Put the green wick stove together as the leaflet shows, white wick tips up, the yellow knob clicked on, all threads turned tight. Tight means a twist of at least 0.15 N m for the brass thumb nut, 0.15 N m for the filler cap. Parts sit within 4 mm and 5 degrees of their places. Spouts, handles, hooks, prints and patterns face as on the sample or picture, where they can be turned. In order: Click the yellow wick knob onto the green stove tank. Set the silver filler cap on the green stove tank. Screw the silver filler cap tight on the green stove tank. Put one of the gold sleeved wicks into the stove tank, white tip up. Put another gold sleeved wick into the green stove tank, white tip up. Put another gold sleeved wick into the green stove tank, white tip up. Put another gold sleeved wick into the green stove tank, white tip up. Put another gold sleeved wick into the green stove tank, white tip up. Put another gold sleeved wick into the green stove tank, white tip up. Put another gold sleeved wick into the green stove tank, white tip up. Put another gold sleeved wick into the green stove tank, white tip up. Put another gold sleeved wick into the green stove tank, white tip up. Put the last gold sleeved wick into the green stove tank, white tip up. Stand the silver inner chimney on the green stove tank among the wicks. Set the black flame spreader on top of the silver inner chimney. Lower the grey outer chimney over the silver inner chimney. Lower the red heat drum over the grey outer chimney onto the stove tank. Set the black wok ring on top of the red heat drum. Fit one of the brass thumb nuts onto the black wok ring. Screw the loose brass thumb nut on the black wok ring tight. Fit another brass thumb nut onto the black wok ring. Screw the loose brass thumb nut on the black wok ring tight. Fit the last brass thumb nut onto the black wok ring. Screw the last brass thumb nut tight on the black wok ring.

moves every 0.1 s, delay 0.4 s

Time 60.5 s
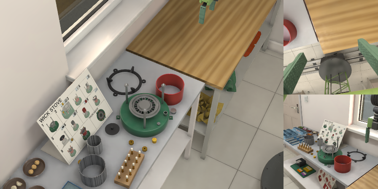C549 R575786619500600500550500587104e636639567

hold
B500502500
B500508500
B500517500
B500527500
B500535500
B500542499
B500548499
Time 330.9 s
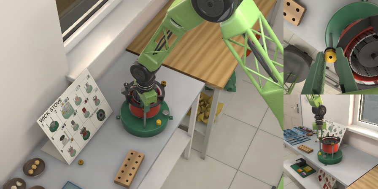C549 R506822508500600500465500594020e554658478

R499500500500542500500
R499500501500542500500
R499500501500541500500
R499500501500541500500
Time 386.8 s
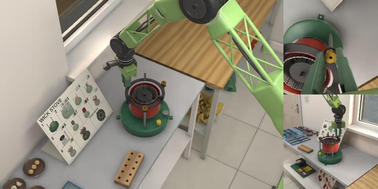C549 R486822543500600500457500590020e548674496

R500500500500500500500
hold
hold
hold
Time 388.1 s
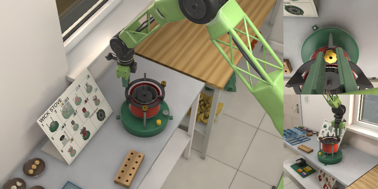C549 R485822543500600500526500597021e548674496

R500499500500514500500
R500499500500507500500
hold
hold
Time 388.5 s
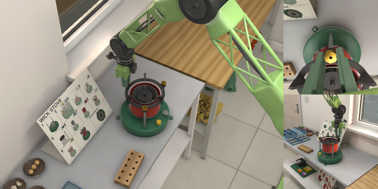C549 R485822543500600500535500594021e548674496

R500499500500510500500
R500499500500517500500
R500499500500514500500
hold
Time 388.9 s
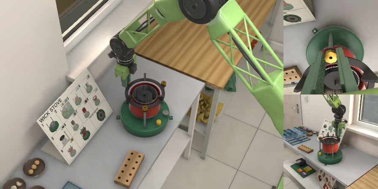C549 R485822543500600500543500590021e548674496

hold
R501499500500501500510
hold
R500500500
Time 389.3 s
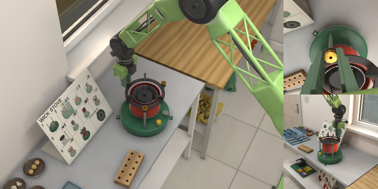C549 R485822543500600500556500583022e548674496

hold
R500499500
R501490499
R504481496500500500540
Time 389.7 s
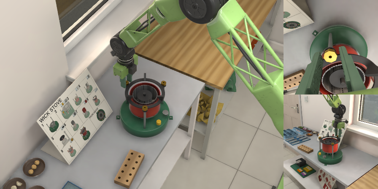C549 R486821543500600500557500582032e549673496

R514475487500500500540
R525473478500500500540
R533473471500500500540
R535476468
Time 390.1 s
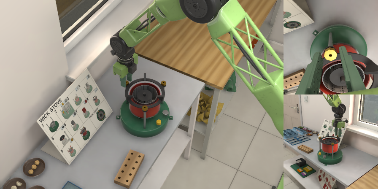C549 R486819543500600500557500582032e549673496

R536479467
R537479467
R537480467
R536481467
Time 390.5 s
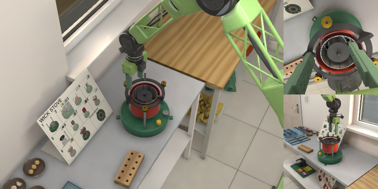C549 R497808533500600500557500582075e558660488

R535482467
R534483469
R527489477
R518495485
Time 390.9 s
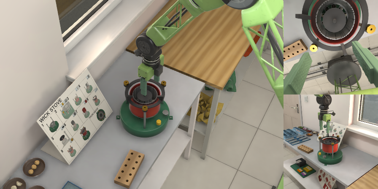C549 R513799519500600500557500582080e570647478

R508499493
hold
hold
hold
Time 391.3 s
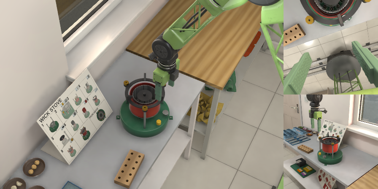C549 R526794508500600500557500582080e580637469

hold
hold
hold
hold
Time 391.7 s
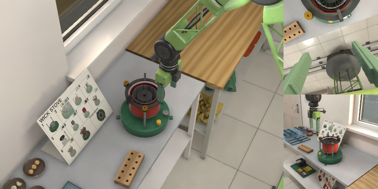C549 R527793507500600500557500582080e582636468

hold
hold
hold
hold
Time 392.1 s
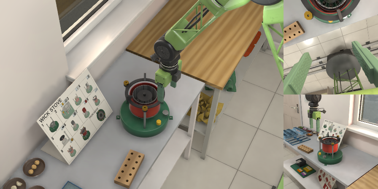C549 R527793507500600500557500582080e582636468

hold
hold
hold
hold
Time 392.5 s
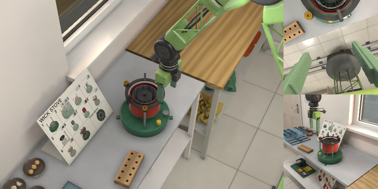C549 R527793507500600500557500582080e582636468

done
